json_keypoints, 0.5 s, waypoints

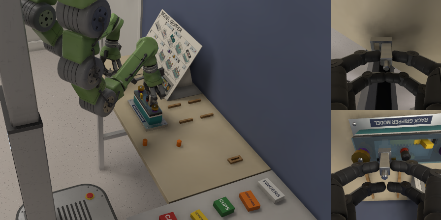R 419 -3 108, 21 -1 -98, 3 100 -1, 14, tips 18 -16 131, 18 14 131, -18 9 129, -18 -8 129. L 313 310 51, -16 -13 -98, 63 -77 0, 11, tips 19 14 131, 18 -13 131, -18 -6 128, -18 6 128. Base. Camera -173 -1188 1050, 38 70 -60, 90 -42 8
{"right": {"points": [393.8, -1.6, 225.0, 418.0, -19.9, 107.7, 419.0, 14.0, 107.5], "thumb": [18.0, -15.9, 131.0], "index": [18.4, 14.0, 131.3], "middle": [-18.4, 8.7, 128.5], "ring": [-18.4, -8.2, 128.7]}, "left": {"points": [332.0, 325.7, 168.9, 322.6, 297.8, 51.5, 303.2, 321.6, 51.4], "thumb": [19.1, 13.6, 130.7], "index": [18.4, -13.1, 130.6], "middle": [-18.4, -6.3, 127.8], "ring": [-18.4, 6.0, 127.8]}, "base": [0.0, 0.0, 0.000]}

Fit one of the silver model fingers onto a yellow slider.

{"right": {"points": [392.9, -3.5, 239.0, 417.1, -25.8, 121.7, 418.3, 16.2, 121.5], "thumb": [18.0, -19.0, 130.7], "index": [18.4, 19.0, 130.3], "middle": [-18.4, 17.7, 129.5], "ring": [-18.4, -19.1, 130.6]}, "left": {"points": [354.1, 207.3, 228.9, 351.6, 180.6, 111.5, 333.8, 189.7, 111.5], "thumb": [19.0, 7.4, 127.4], "index": [17.4, -1.2, 123.7], "middle": [-18.4, -1.3, 124.8], "ring": [-18.4, 1.0, 124.8]}, "base": [-0.3, -0.1, 0.000]}
